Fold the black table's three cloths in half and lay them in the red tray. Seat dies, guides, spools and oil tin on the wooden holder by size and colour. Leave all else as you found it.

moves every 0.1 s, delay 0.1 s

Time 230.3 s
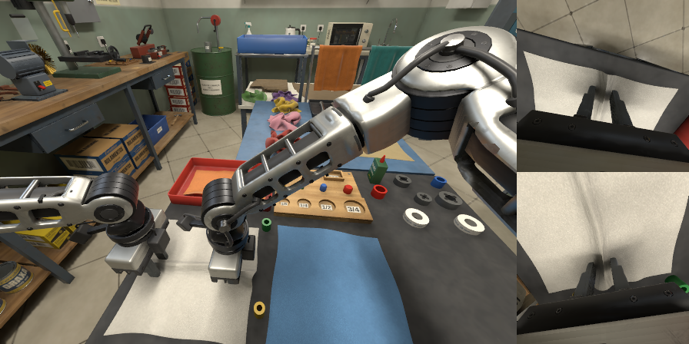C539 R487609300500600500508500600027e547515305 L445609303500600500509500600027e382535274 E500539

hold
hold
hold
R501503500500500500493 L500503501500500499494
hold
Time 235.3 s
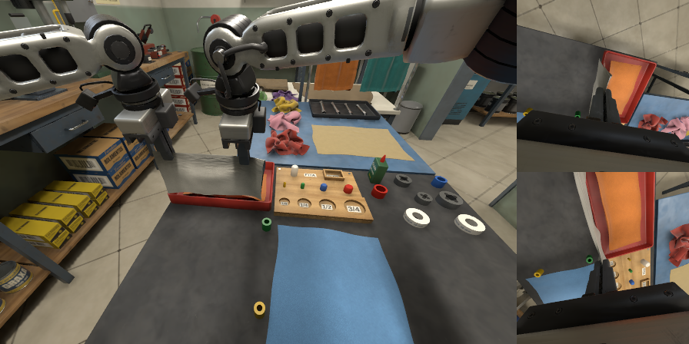C539 R493562340502598517509483598002e556499299 L450562344502599517509483598002e396517287 E500539

R503499528504500499500 L503500528504500500500
R503503528504500499500 L502503528504500500500
R503505527504500500500 L502505527504500500500
R503506526504500500500 L502506527504500500500
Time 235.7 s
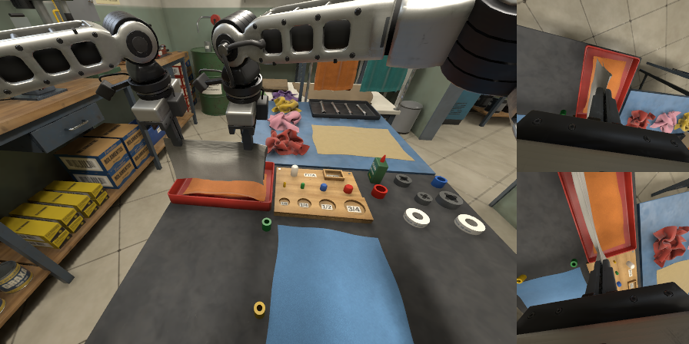C539 R494561352503597523510477597002e553502301 L452561356502597522509477597002e402517292 E500539

R503507527504500499500 L502507527504500500500
R503507527504500499500 L502507527505500500500
R502507527504500500500 L502507526504499499500e513502508
R503507526504500500500 L502506526504499499500
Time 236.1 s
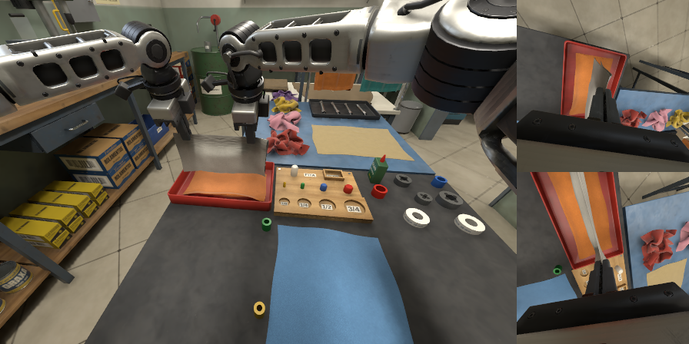C539 R495564364504596528509472596002e549507302 L453564368502596528510472596002e408519296 E500539

R503507525504500499500 L502506525504500500500
R502509522504500499500 L501509522503500500500
R501511518 L501511518502500500500
R501513514 L501513514
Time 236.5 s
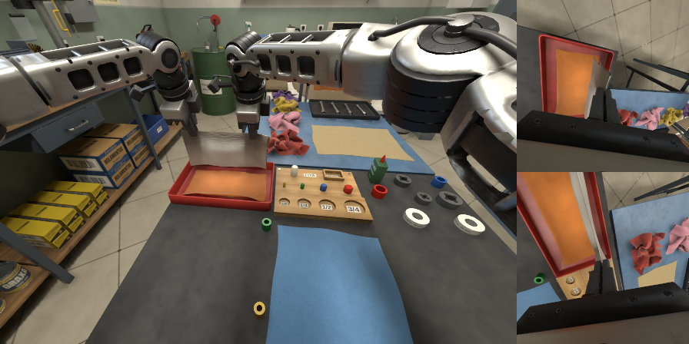C539 R496568374504594532509467594002e543513304 L454567378503595532509468594002e414521300 E500539

R501514512 L500514511
R501514510 L500514510
R501513508 L500513509
R501510506 L500509506
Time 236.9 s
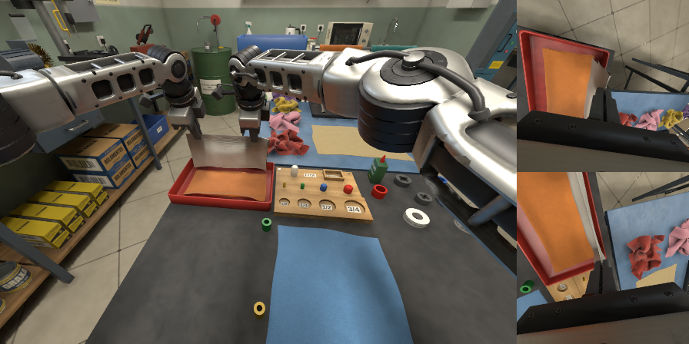C539 R497573380504594533509467594002e538519304 L455573384503594533509467594002e419525302 E500539

R501506504 L500506504
hold
hold
hold
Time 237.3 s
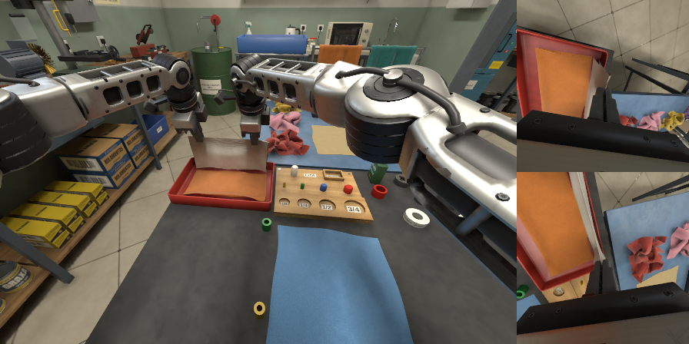C539 R497576381504594533509467594002e536522304 L455576386503594533509467594002e421526303 E500539

hold
hold
hold
hold
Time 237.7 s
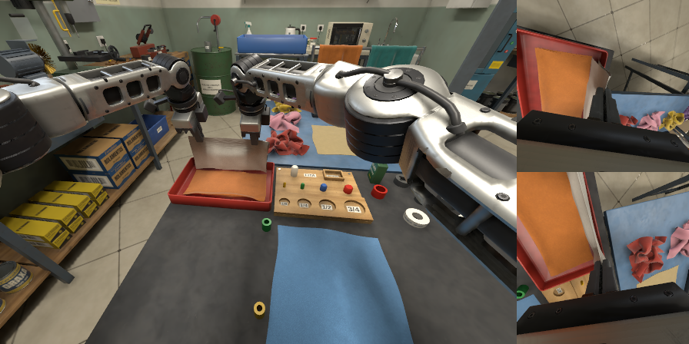C539 R497576381504594533509466594002e536522304 L455576386503594533509467594002e421526303 E500539

hold
hold
hold
hold
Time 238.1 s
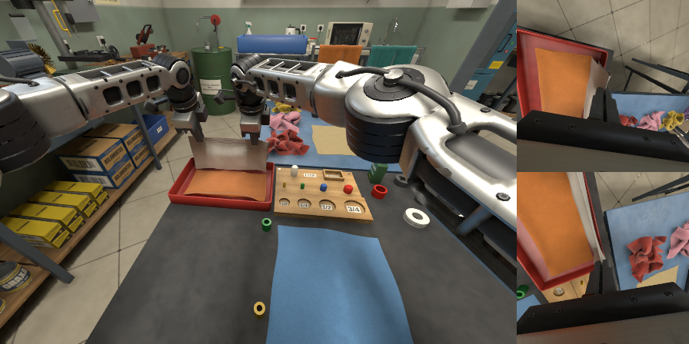C539 R497576381504594533509466594002e536522304 L455576386503594533509467594002e421526303 E500539

hold
R500501499 L499501498501500500500
R499503496501500500500 L499503495
R499505492 L498505491
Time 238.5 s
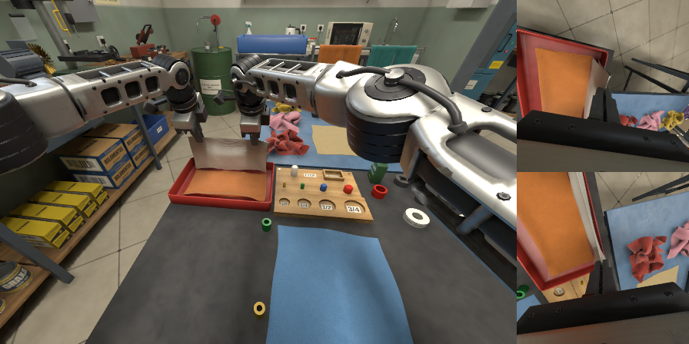C539 R497577381504594533509466594002e536522304 L455576385503594534509466594002e420526303 E500539

R499506488 L499507488501500501500
R499508486500500501500 L498509487
R499510486 L498510486e486500494
R499511486 L498511486e487500494
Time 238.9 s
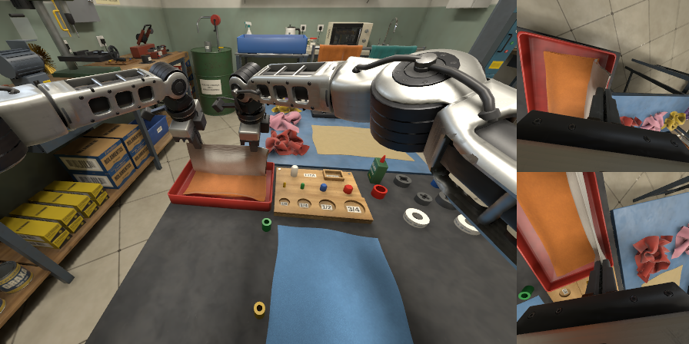C539 R496580376503594534509465593002e543519305 L454580380503594535509465593002e414527301 E500539

R499511486 L498511486e487501493
R499512486 L498512486
R499512487 L499511487
R499512488e503497500 L498512488
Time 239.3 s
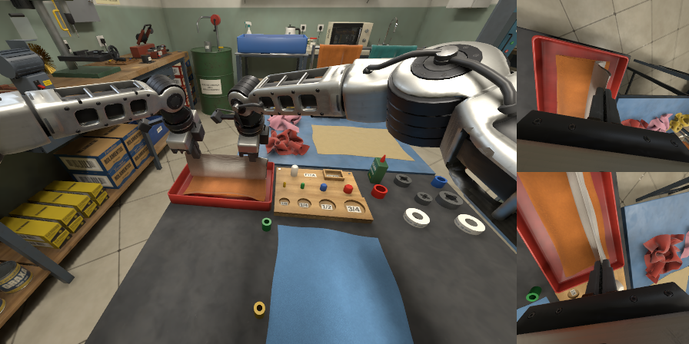C539 R496585370503594534510466593002e547518305 L453584374503594535509465593002e409528298 E500539

R499513488e502497500 L498513488
R499513488 L498514488
R500514489 L499514489
R499515489 L499514489
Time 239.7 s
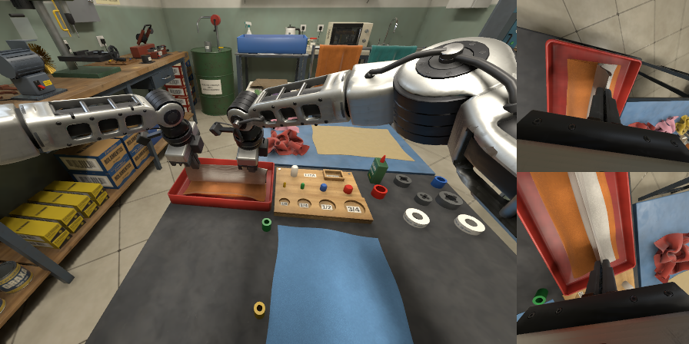C539 R495590365503594534509465593002e549517305 L453590369503594535509465593002e405530296 E500539

R499514489 L499514489
R499514489 L498515490
R500515490 L499515490
R500515490 L499515490
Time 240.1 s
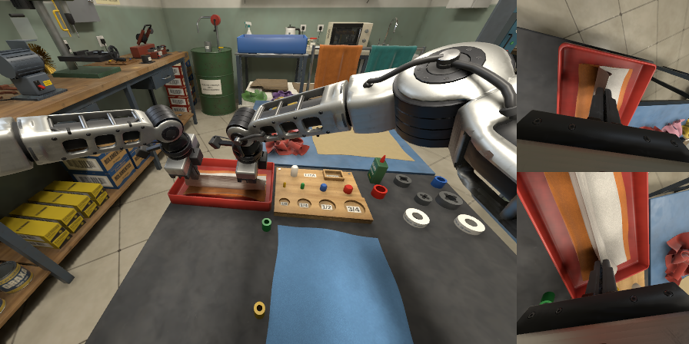C539 R495597360503594534509466593002e550518306 L452597364503594535509465593002e402532294 E500539

R499514490 L499515490
R499514491 L498514491
R499513491 L499512492
R500509494 L499509494
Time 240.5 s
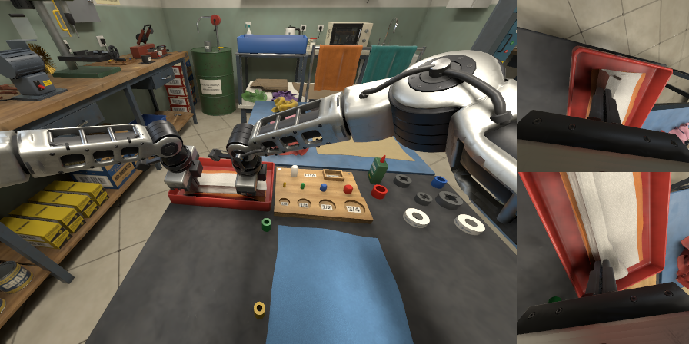C539 R494603356503594534510466593002e550520306 L452603360503594535509465593002e400535292 E500539

R500506496 L499506496
L499503498
hold
hold
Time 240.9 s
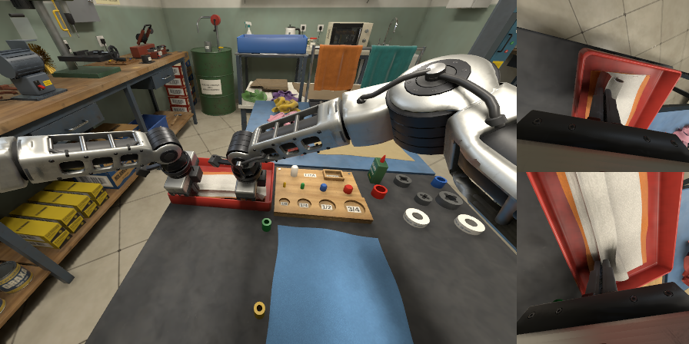C539 R494605354503594534509466593002e550521306 L452605358503594535509465593002e399536292 E500539

R501498500 L500498500499500500500
R501496500499500500500 L500496500
R500493500497500500500 L500493501498500500500
R500491500496500500500 L500491501497500500500
R500489500496500500500 L500489501496500500500
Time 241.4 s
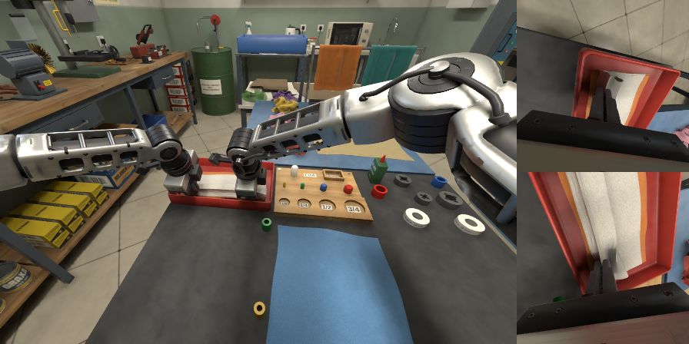C539 R494604354503595532509468594002e550520306 L452604358503594533509467594002e399535292 E500539

R501488500496500500500 L500489500495500500500e504491504
R500490499495500500500 L499490499494500501500
R500494497494499500500 L500493498494500501500
R500500495493499501500 L499499496494500501500
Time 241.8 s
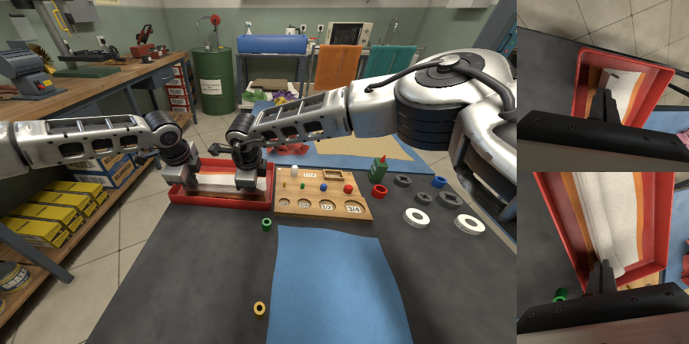C539 R494599354503597526509474596002e551519306 L452599358503597526509474596002e401532293 E500539

R500505494493500501500 L499504493493500501500
R500508493494501500500 L499509492493500501500
R499511493494500500500 L499511493494500501500
R499511495496500500500 L499511494496500500500
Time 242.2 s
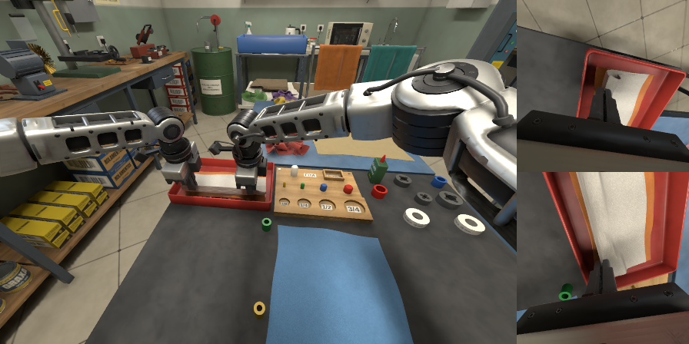C539 R494600352502599516510484598002e551522306 L452600356502599516510484598002e403533295 E500539

R500510495497500500500 L499510495497500500500
R500507496498500500500 L499507497498500500500
R501505498 L500505498
L500503499499500501500
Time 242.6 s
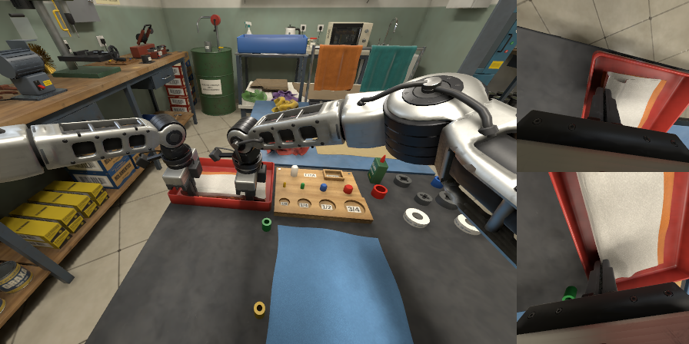C539 R494604349501599511509489599002e550525307 L452604354502599511510489599002e404535295 E500539

hold
hold
R500500500499500500510 L499499501500500500510
R500499501499500500505 L499499501500500500505
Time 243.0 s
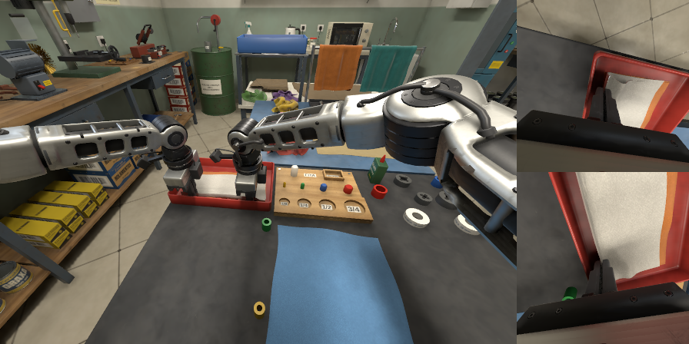C539 R494605349501599511509489599002e550525307 L452605353501599510510490599002e404535295 E500539

L500498501500500500506
R499498500
R500497500500500500511 L501497501500500500504
R500497501
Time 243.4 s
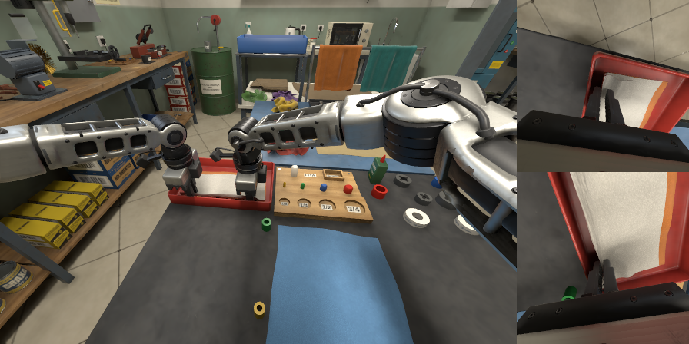C539 R494604350501599510509490599004e550525307 L451604354501599510510490599010e404535295 E500539

R500498501 L500497501
hold
hold
hold
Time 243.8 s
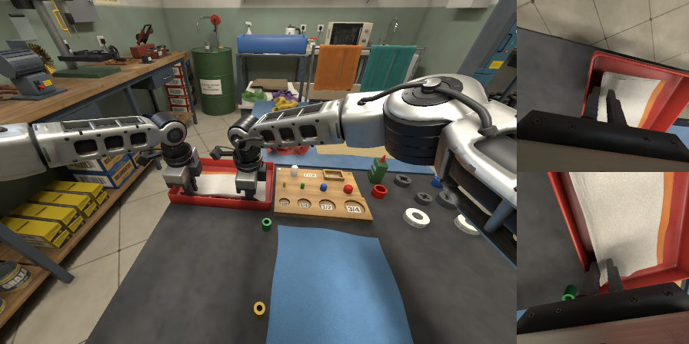C539 R494604350501599510509490599015e550525307 L451603354501599510510490599014e404534295 E500539

R500498500 L500499500
R500496500500500500503 L500497499500500500503
R500492500 L501493499
R500489500 L501490499
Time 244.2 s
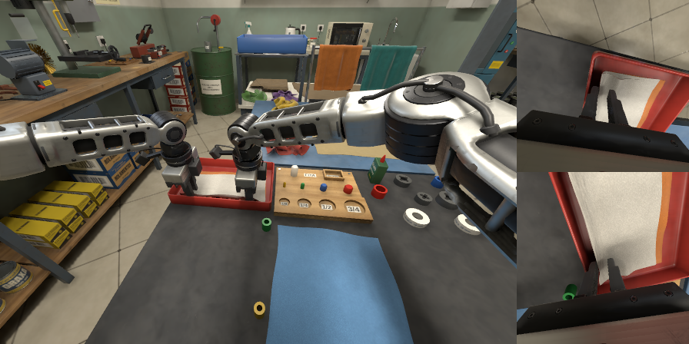C539 R494602350501599510509490599018e550524307 L451602354501599510510490599017e404534295 E500539

R499485500500501500500 L500485499
R499481499 L500481499499500500503
R501477497498500501500 L501478498
R504476496498500501504 L504476496498500500500e501487500
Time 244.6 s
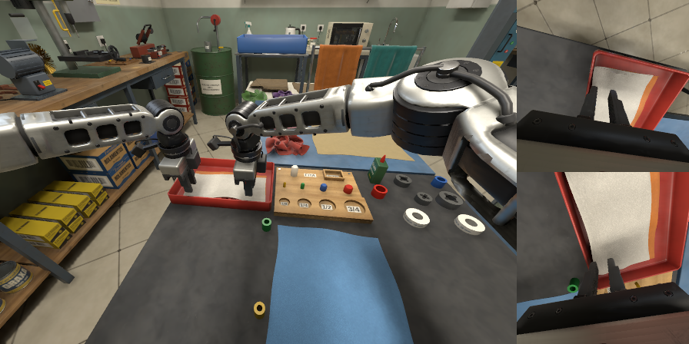C539 R494595349501600510510490599018e551521306 L452595354501600510510490599020e404532295 E500539

R509480491498500500500 L509480490e502488501
R516485485498500500503 L516485485498500500505e503490501
R523493479498501500500e527484495 L522493480498501500500
R528498474498501500503 L528498476
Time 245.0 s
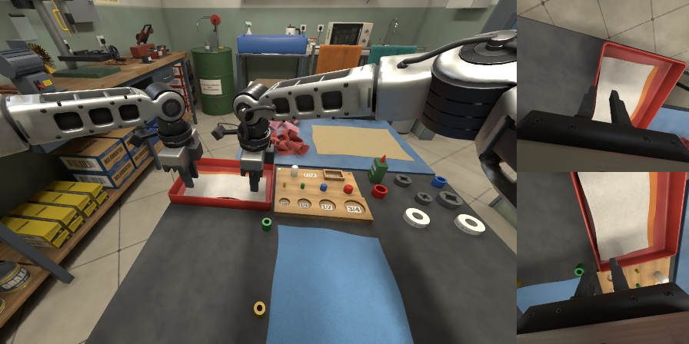C539 R499587345500600507510493599025e557515305 L457587349501600507510493599025e404526295 E500539

R530500472 L530500474499501500500
R530501472499501500503 L531501473499501500506
R530502472 L531501473
R530502472499501500503 L531501473498501500503
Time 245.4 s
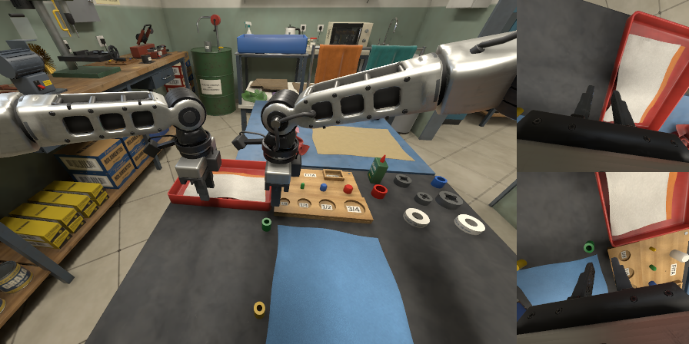C539 R512587332500600505512495599031e572509302 L470587337501600506511494599031e407526297 E500539

R530501472498501500500 L530501473
R531501472498501500503 L530502473499500500503
R530501472 L531501474499501500500
R530501473499500500503e530496481 L531501473499501500503e522497509
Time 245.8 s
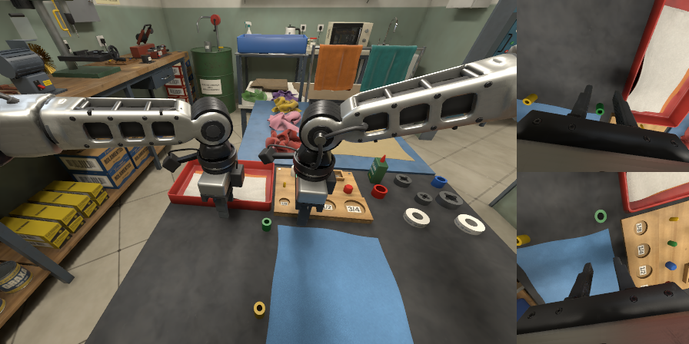C539 R525588320500600504513496599037e587507296 L483588325501600504512496599037e414526300 E500539

R530501473498501500500e529497479 L530501473499501500500e523496508
R530501472499501500503e530500477 L530501473499501500503e525498508
R531501472499501500500e531503475 L531501474e526500507
R531501472498501499503e531506473 L531501473499501500503e528500508
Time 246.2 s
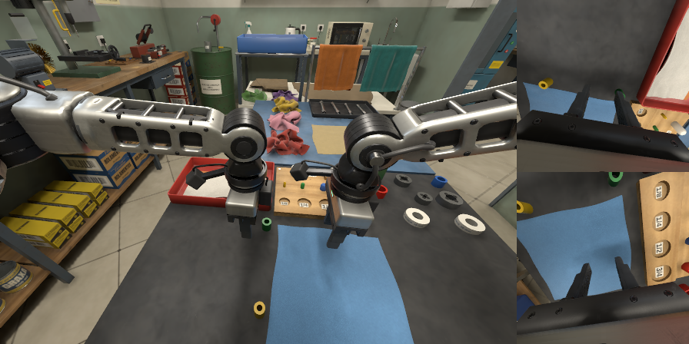C539 R538588308499600503514497599043e600506286 L497588314500600503514497599043e424524304 E500539

R530501472e533515471 L530501473498501500500e529500506
R530501473499500500503e533521467 L530501474
R528501474499501500500e532525465 L529501476
R525502477e526523467 L525501478499501500503
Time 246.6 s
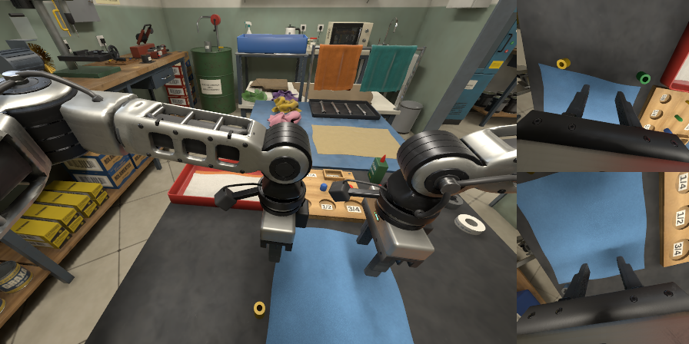C539 R552588296500600501515499599049e615512273 L510589302500600501514499599046e437524306 E500539

R519501483 L518500484
R512500489499500500500 L512500489
R505500495
R501500499
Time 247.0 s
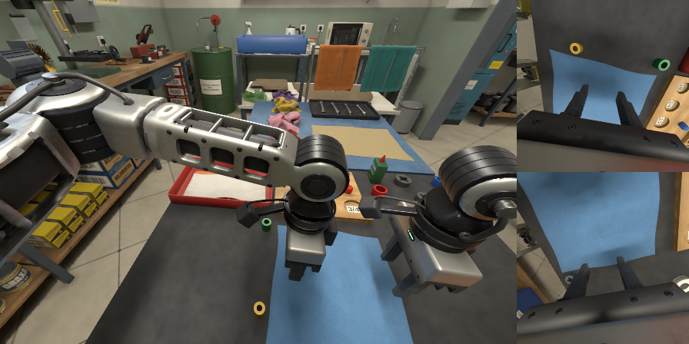C539 R559589289499600500516500599049e623520261 L517589296500600501515499599049e446525307 E500539

R500500500 L500500500
hold
R500501500 L500501500
R500503500 L500503501
R500506500 L500506501
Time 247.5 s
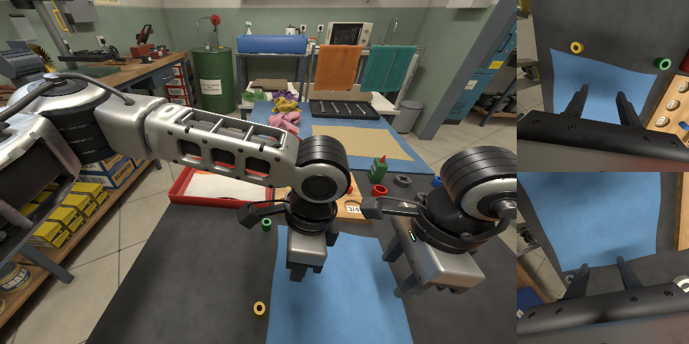C539 R559589289500600500516500599049e624520260 L517589296500600501515499599049e446525307 E500539

R500510501 L500510500
R500514501 L500514500
R501518501e499511504 L501518501
R501521501e499511505 L501520501
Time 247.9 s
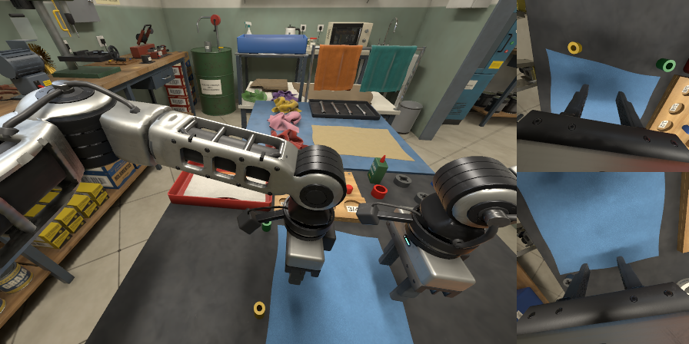C539 R559593290500600500516500599049e623521261 L517593296500600500515500599049e447527307 E500539

R501521501e497510506 L500521501499500500500
R500520501500500499500e498512507 L500521501
R500519501e500512505 L500519501
R501516501e499508504 L500515501
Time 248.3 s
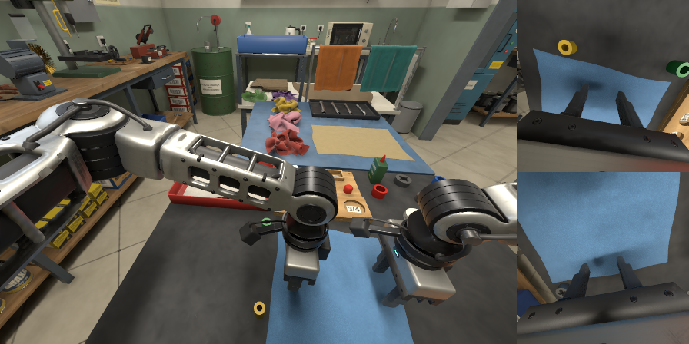C539 R559602290500600500516500599049e623526264 L517602296500600499515501599049e448532307 E500539

R500512501 L500512501
R500508500 L500508501
hold
R500501500 L500501500
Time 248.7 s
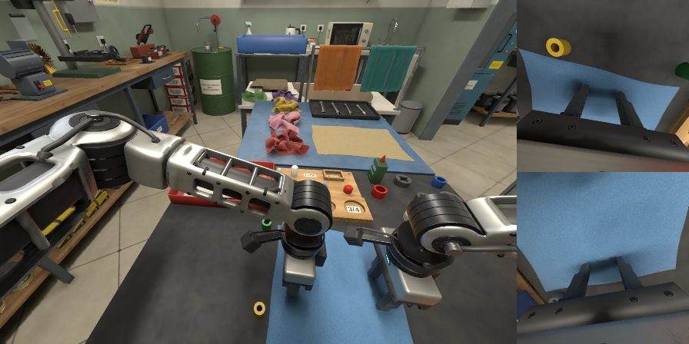C539 R559608290501600500516500599049e622529266 L517608297500600500515500599049e448535307 E500539

hold
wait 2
R500501500 L500501500
hold
R500502500 L500502500
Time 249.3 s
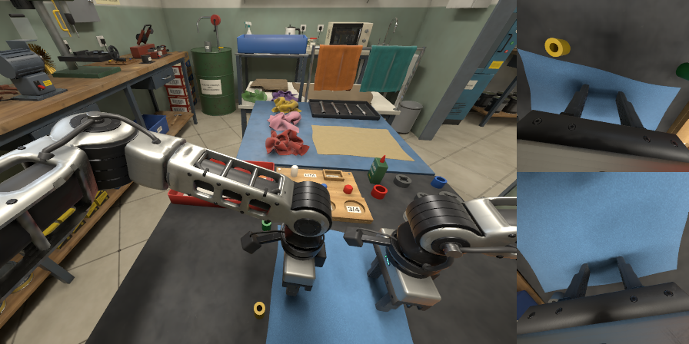C539 R559609290501600500516500599049e622529266 L517608297500600500515500599049e448536307 E500539

R500502500
R500502500
R500502500 L500501500
L500502500
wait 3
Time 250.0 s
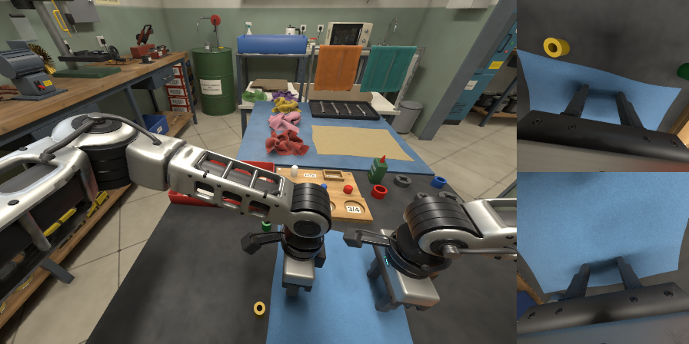C539 R559609290501600500516500599049e622529266 L517609297500600500515500599049e448536307 E500539

L500502500
hold
hold
R500502500500500500493 L500502500500500500493
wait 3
R501502500500500500495 L500502500499500500494
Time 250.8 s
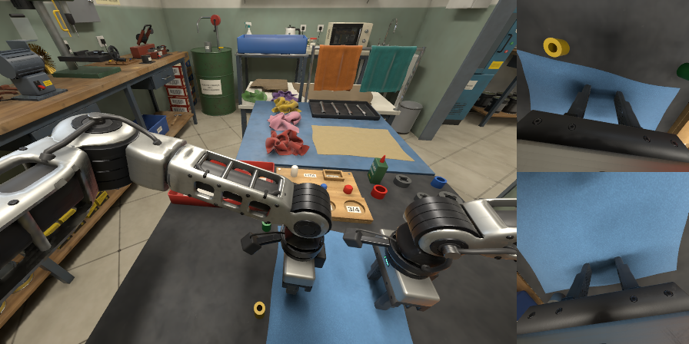C539 R559609290501600500516500599043e622529266 L517609297500600500515500599043e448536307 E500539

hold
R500501500500500500493 L500502500500500500494
hold
R500502500500500500495 L500502499500500500494
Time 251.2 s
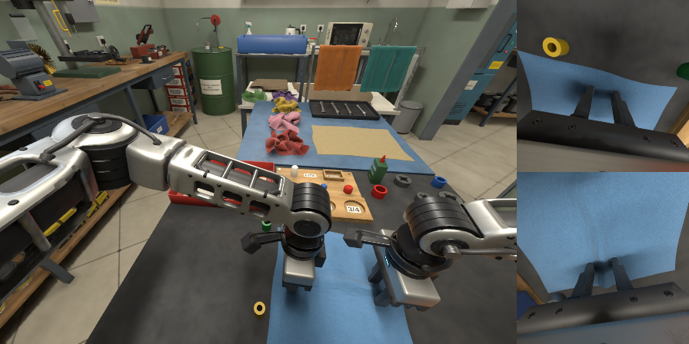C539 R559609290500600500516500599032e622529266 L517609297500600500515500599032e448536307 E500539

hold
R501502501500500500493 L500503499499500500494
hold
R501501500500500500494 L500502500500500500494
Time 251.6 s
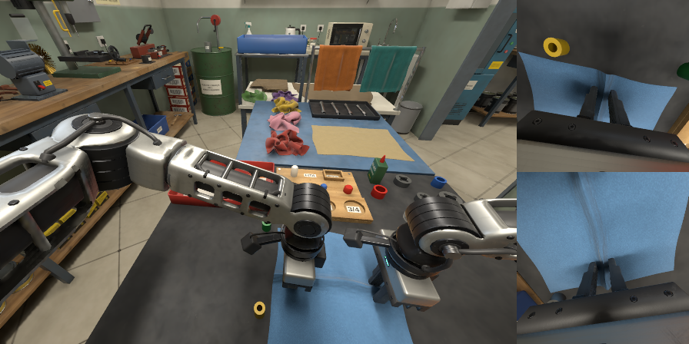C539 R559609290500600500515500599021e622529266 L518609297500600500515500599021e448536307 E500539

L500503500
R500502500500500500495 L500503499500500500494
hold
R500502501500500500496 L500503500499500500497
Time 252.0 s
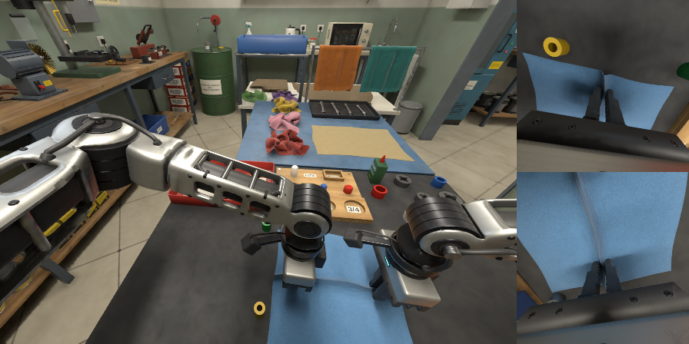C539 R559609290500600500515500599011e622529266 L518609297500600500515499599010e448536307 E500539

hold
R500502500500500500495 L500503500500500500495
hold
R500501500
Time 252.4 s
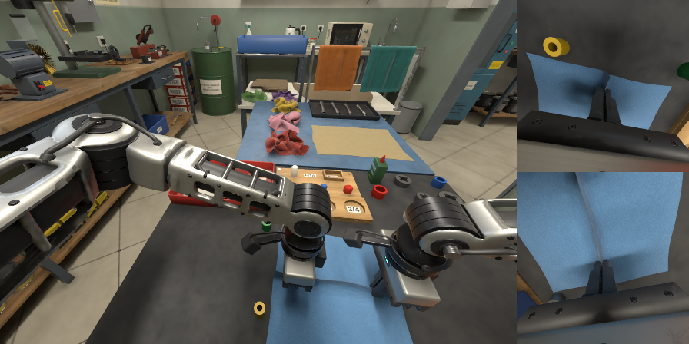C539 R559609290500600500515500599002e622529266 L518609297500600500515500599002e448536307 E500539

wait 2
R500498500 L500500500
R500494500 L500495500
R501486501 L500487500
R501480500 L500481500
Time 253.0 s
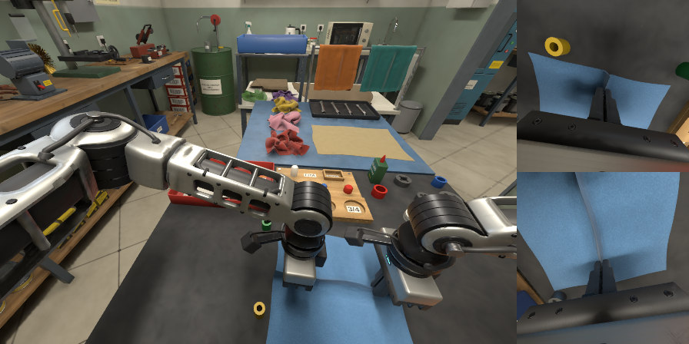C539 R559607290500600500515500599002e622529265 L517607297500600500515500599002e448535307 E500539

R500478500 L500478501
R500477501 L500476501
R500475501 L500475501499500500500
R500475500 L500475501
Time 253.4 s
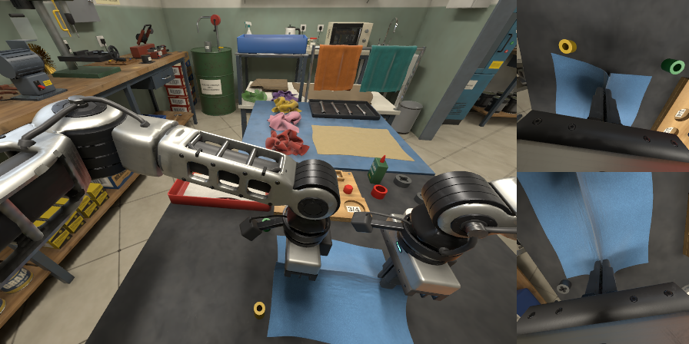C539 R559597291500600500515500599002e624527262 L518597297500600500515500599002e447531307 E500539

R500476501 L500476500
R500476501 L500476500
R500476501 L500475501
R500476501 L500475501e499484498
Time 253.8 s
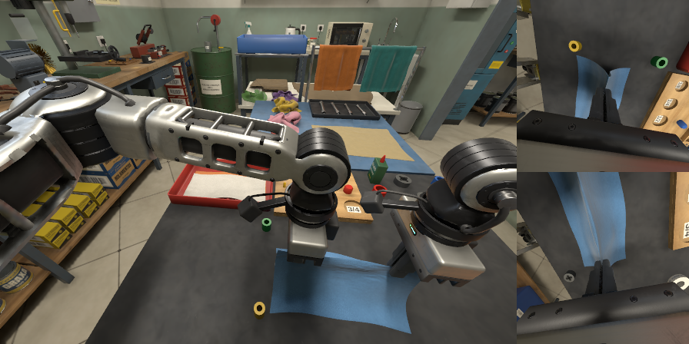C539 R559586291500600500515500599002e624524260 L518587297500600499515501599002e446526307 E500539

R501476501e499490497 L500476501
R501475501 L500476501
R500475501 L500476501
R499477501 L499476502
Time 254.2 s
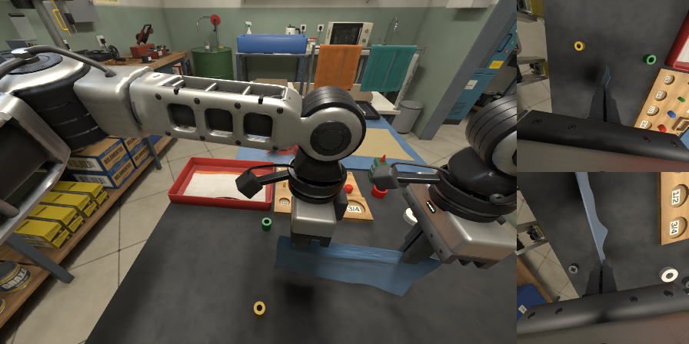C539 R560575291500600500515500599002e624520259 L518575298501600499515501599002e446519306 E500539

R495480504 L495480504
R491484508 L490484508501500500500
R485490514501500500500 L484490513502500500500
R480494517502499500500 L480494516
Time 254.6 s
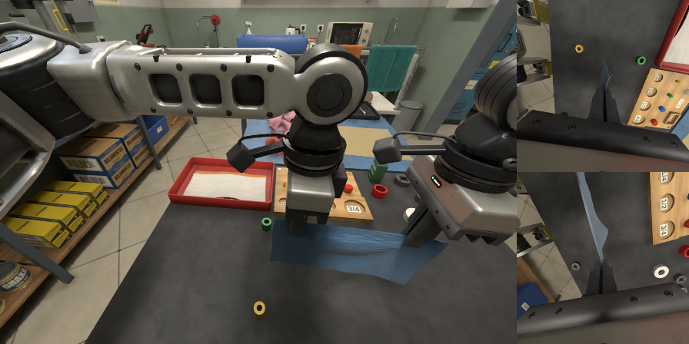C539 R557567294500600500515500599002e622516262 L515567300501600500515500599002e443515305 E500539

R476497519502499500500 L477497518502499500500
R475498520503500500500e480485525 L475498519502499500500
R476498521503500500500e479485523 L475498519502499500500
R476497521503499500500 L475498519503500500500
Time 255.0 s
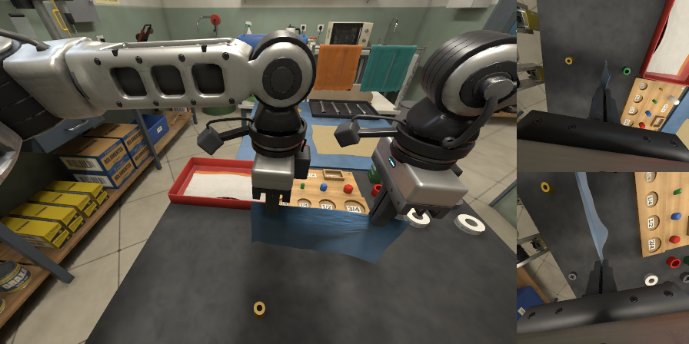C539 R546565302501600504515496599002e614510272 L504566308501600503514497599002e433515304 E500539

R476497520502499500500 L475498519503500500500
R476497520502499500500 L475497519502499500500
R475498520503499500500 L475497520502499500500e479498493
R475498520503500500500 L475498520503499500500
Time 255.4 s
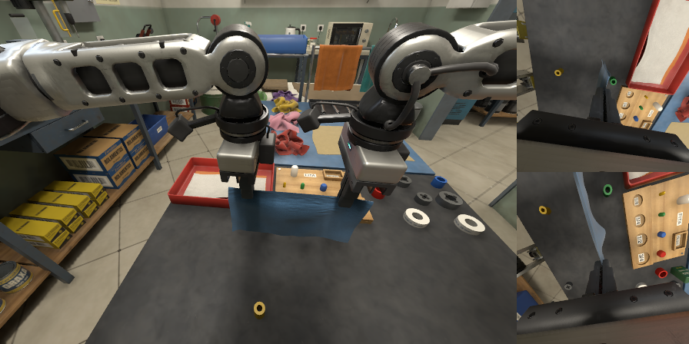C539 R536564311501600507513493599002e604506282 L494565316501600506513493599002e423516302 E500539

R476497520503500500500 L475497519
R476497520503499500500 L476497519502500500500
R476498520503499499500 L476497520503500500500
R476498520 L475498520503499500500
